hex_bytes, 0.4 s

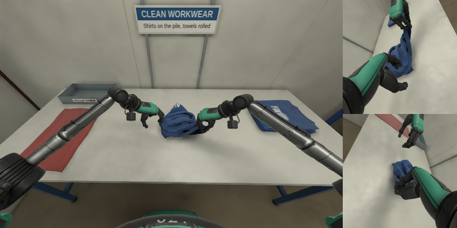R 153 466 360, 1 100 0, -91 1 41, 0, tips 12 36 125, 23 45 124, 6 50 126, -10 43 56, -22 42 51. L -89 450 383, 0 100 0, -90 0 -43, 52, tips 15 -13 124, 24 -80 125, 6 -80 125, -10 -40 66, -21 -39 60. Base. Head 0 43. Camera 1408, 0 71 71, 100 0 0

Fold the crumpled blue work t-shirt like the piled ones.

800800800800800800FFF800800800800800800800800800800800800800800800814710AA47FD7F4AB2760800800800800800800800800800800800800800800800800800800800800
